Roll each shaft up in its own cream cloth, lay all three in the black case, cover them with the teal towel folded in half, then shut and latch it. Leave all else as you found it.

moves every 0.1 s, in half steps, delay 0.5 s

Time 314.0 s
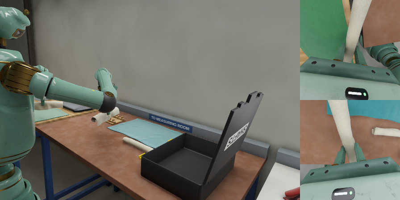C514 R440593532506600498592493462028e453557465 L323598584500600500541500409029e250534579

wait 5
B501498499
B502497498
B503496497
R499494497 B503494496
B504493495
B505493494
B505492494
B505491494
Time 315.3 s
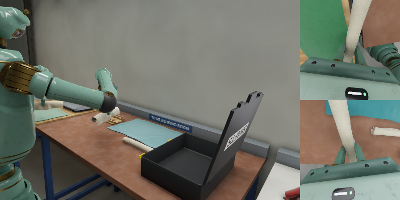C514 R440593531506600498592493462028e454557465 L324598584500600500541500409029e251534579

B505491493
B505491493
B505491494
B505491494
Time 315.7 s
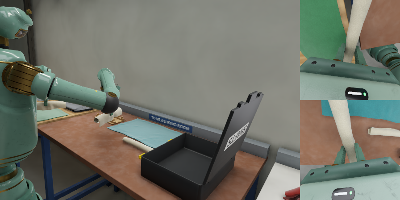C514 R445593529506600498592493460028e457557462 L329598584500600500539500408029e256534580

B505492494
B504494495
B503495496
B502496497
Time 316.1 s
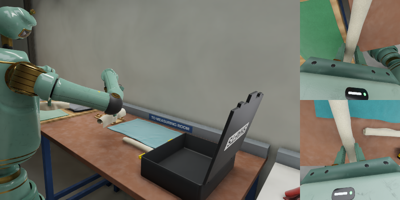C514 R450593526506600497591493459028e461557459 L335598583500600500538500407029e263534581

B502497498
hold
hold
B501498499
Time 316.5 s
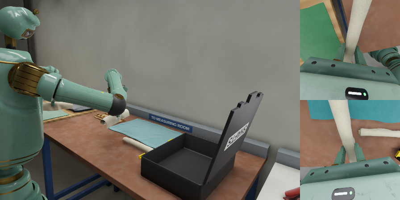C514 R455593523506600497590493457028e465557456 L341598582500600500536500407029e269534581

B502497498
B502495497
B503494495
B504493495
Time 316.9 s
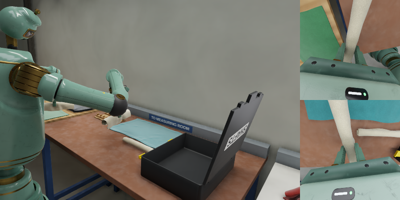C514 R457593522506600497590493457028e466557455 L343598582500600500536500407029e271534581

B505493494
B505492494
B505491494
B505491494
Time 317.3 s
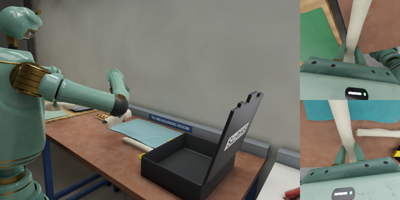C514 R458593521506600497590493456028e468557454 L345598582500600500535500406029e273534581

B505491493
B505491493
B505491494
B505493495
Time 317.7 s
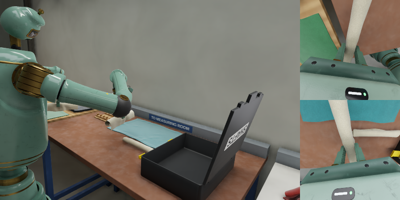C514 R463593519506600497589493455028e471557451 L351598581500600500533500406029e278534582

B504494495
B503495496
B502496497
B502497498
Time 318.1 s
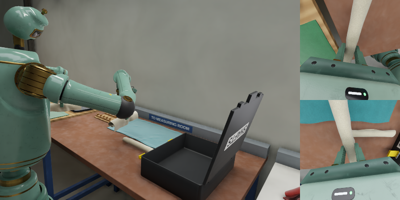C514 R468593515506600497588493453028e475557448 L357598579500600500532500405029e285534582

hold
hold
B501498499
B502497498
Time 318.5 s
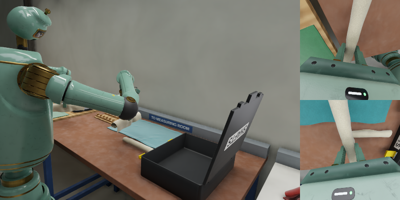C514 R472593513506600497587493452028e478557445 L362598579500600500530500405029e290534582

B503496497
B503494495
B504493495
B504492494
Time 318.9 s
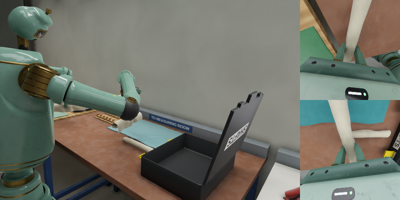C514 R473593512506600497587493451028e479557444 L364598578500600500530500405029e291534582

B505491494
B505491493
B506491493
B506491494
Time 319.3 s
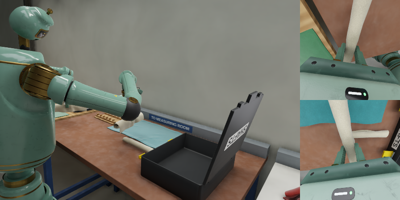C514 R476593510506600497587493451028e481557443 L367598578500600500529499404029e294534582

B505491494
B504492494
B504493495
B504494496
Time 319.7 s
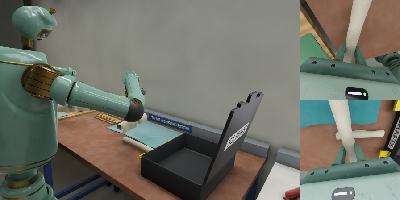C514 R481593507506600497586493449028e484557439 L373598576500600500527500404029e301534582

B503495496
B502496497
hold
B501499499
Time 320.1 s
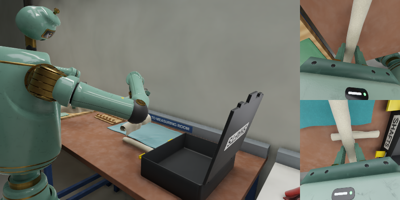C514 R486593503506600497585493447028e488557435 L379598575500600500526500403029e307534581

B501499499
B501498498
B502496497
B503495496
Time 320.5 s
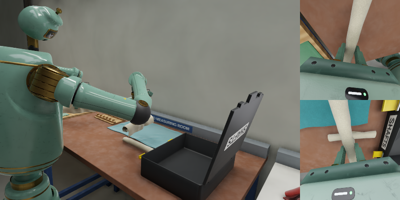C514 R489593501506600496584493446028e490557433 L383598574500600500524500403029e311534581

B504494496
B504493495
B505492495
B505492494
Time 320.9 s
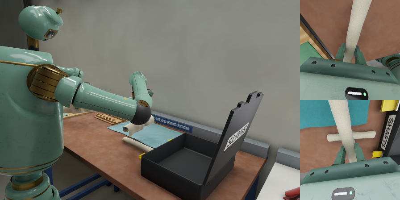C514 R489593501506600496584493446028e491557433 L384598573500600500524499403029e312534581

B505491493
B505491493
B505491494
B505491494
